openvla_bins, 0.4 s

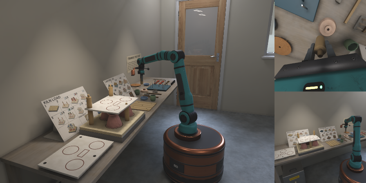R 54 -141 2361, 3 96 28, 21 27 -94, 33. Base. Camera 648, -3 -96 -27

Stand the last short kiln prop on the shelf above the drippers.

120 133 53 128 128 128 0 128 128 128
